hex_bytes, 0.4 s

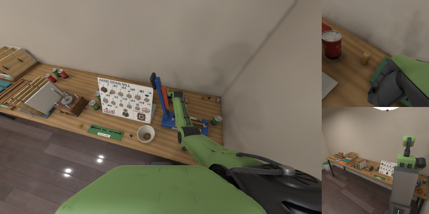R 55 735 510, -24 97 -7, 11 9 99, 4, tips 16 33 124, 16 60 125, 6 44 67, -10 41 59. Base. Head 0 58. Camera 804, 0 85 53, 100 0 0

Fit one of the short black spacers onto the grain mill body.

90A7A03BE80D7F97B0FFF7F982C7F88047E77FA8018017E480080D7F2800800800800800
